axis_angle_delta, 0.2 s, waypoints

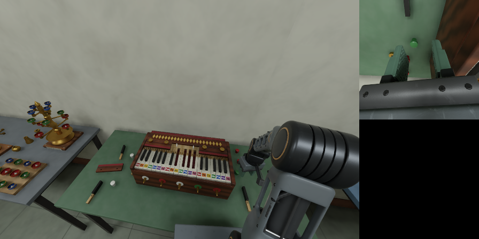R 405 -149 166, 1 0 -100, -16 99 0, 40. Base. Camera 26 171 792, 78 4 -62, 5 -100 0

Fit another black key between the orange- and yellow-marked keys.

position: -0.2 -1.8 -5.8; rotation: -0.07 0.00 -1.00 7.5
base: 0.0 0.0 0.0
